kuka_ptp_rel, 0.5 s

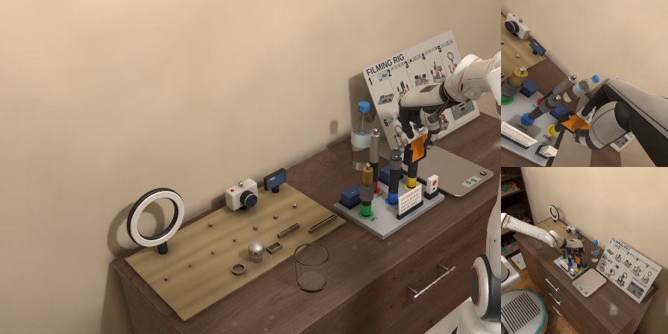R joints 44 5 112 34 34 -87, 544 -354 983, 9 -22 -97, 100 -2 10, 19, tips 21 38 177, 21 96 178, 9 62 104, -14 57 91, -30 56 84. Torso joints 442. Base. Camera -320 829 1862, 67 -49 -55, -62 -78 -7

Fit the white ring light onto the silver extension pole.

PTP_REL {A1 -0.27, A2 -1.47, A3 -1.64, A4 -4.35, A5 2.56, A6 3.69}
GRIP(19.2)
SET_ring({ring_x 0.0, ring_y 0.0, ring_z 1.0})
SET_little({little_x -0.4, little_y -1.1, little_z 1.8})
